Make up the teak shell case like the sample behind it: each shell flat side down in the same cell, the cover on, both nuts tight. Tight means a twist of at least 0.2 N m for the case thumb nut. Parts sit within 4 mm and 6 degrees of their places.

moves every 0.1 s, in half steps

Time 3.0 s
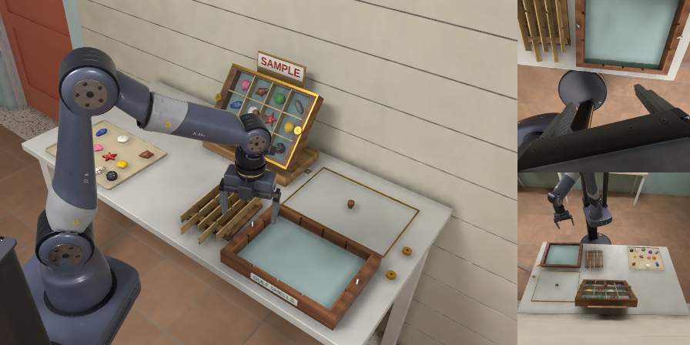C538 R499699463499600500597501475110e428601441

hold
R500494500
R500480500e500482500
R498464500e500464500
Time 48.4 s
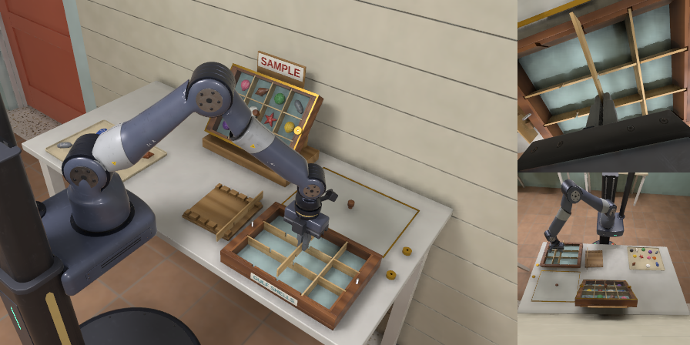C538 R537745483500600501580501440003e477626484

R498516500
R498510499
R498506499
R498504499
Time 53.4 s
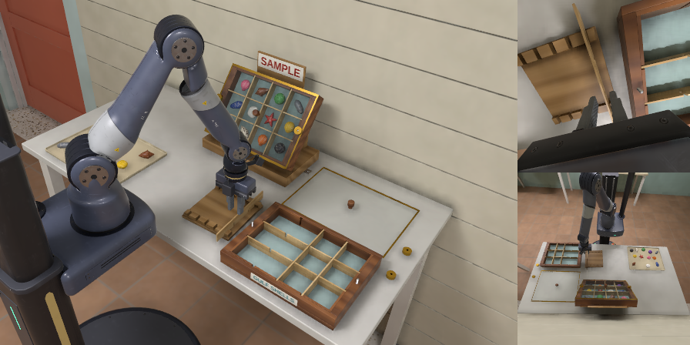C538 R489746520500600500583500445024e458610508

R524548537498500500492
R516550523
R506542507
R500522500
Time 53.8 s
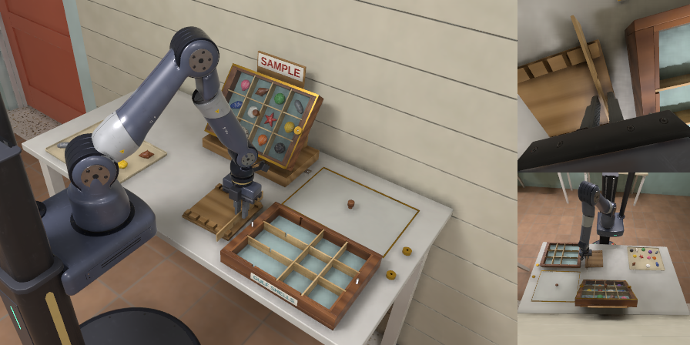C538 R493755526499600498583500445016e466618514

hold
hold
R500498498502500500484
hold
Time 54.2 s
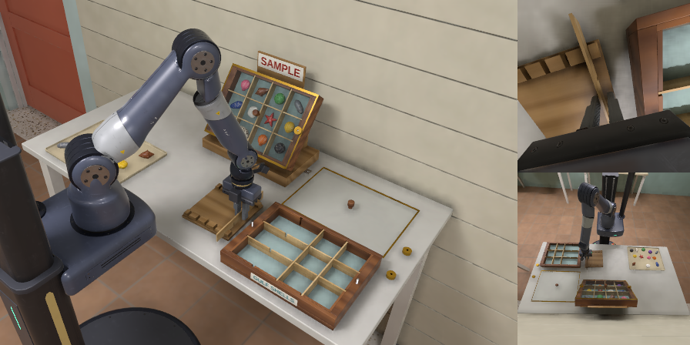C538 R493757526499600499583500445013e466619514

hold
hold
hold
hold
R498480500
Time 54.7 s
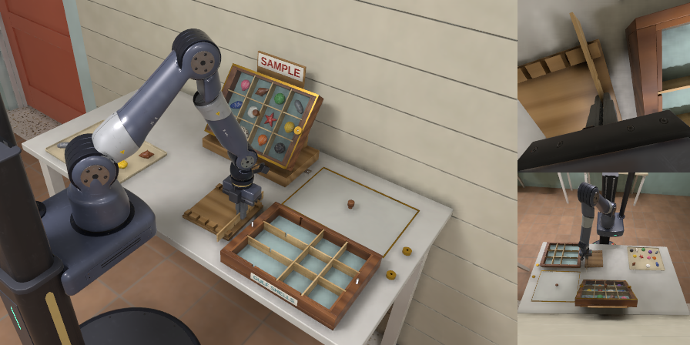C538 R493757525499600499583500445003e466619514

R500458500
R503430495
R511416485
R528430464500502500500
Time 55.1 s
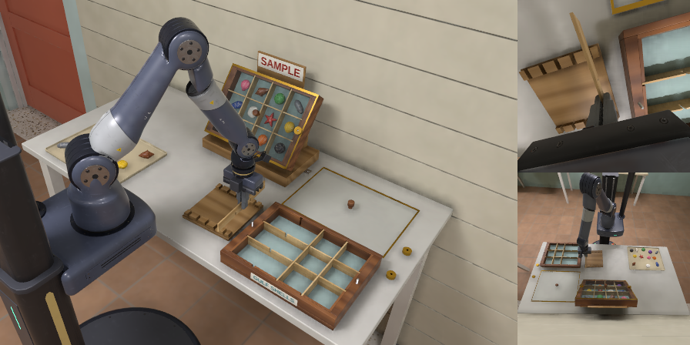C538 R494743524500600500583500445003e458610509

R550458442500504500500
R564480426500504500500
R571494419498504500500
R572500416498504500500
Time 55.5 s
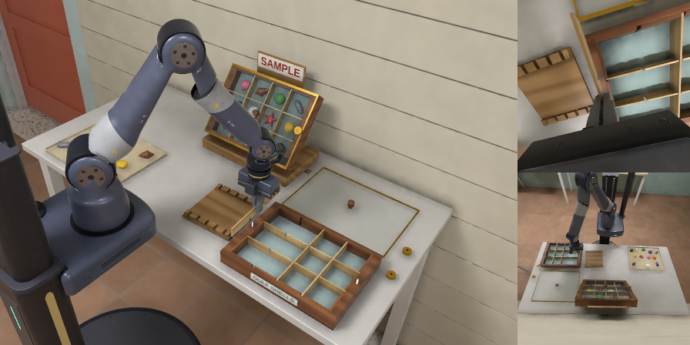C538 R507738510499600500582501442003e461609499

R569502421500504500500
R558512434
R543522450500502498500
R524528471
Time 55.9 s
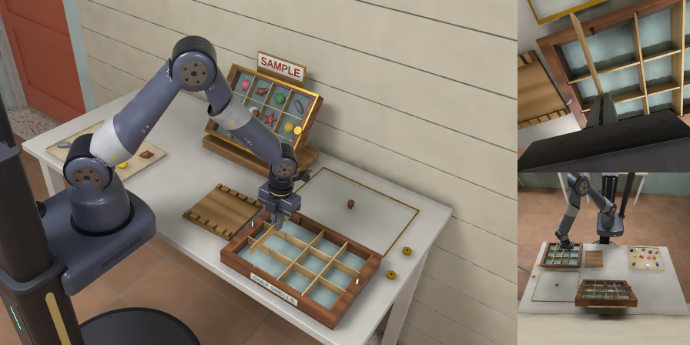C538 R520741496499600500581501441003e468615492

R508528490
R500516498
R498504500
hold
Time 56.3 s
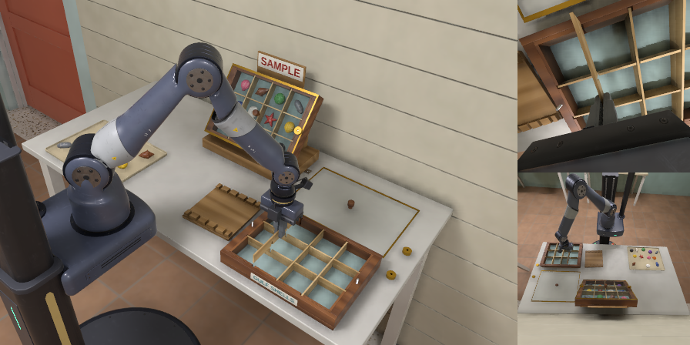C538 R521744494499600500580500441003e471618491

hold
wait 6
R498506500501500498500
R498512500505502497500
R498514500
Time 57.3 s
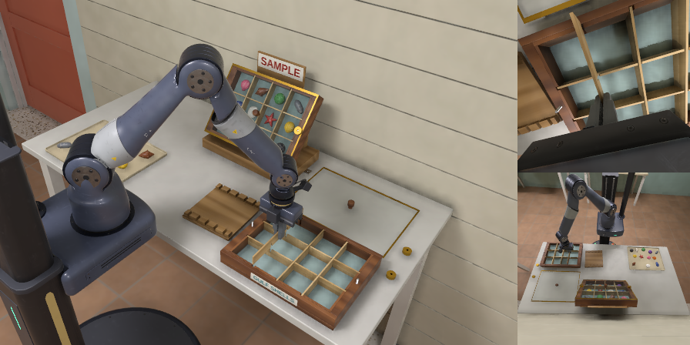C538 R521746495501600502580501440003e471618491

R500512500501500498500
R500508498
R497502497498500500500
R498504499497500503500
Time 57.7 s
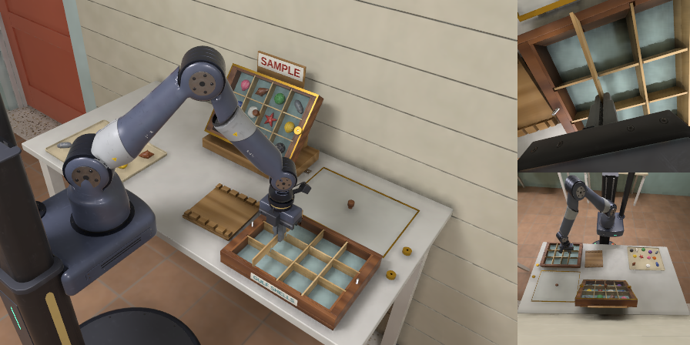C538 R521748494501600501580500440003e472619490

R498510500497500503500
R498518500497500503500
R498524500
R500526502
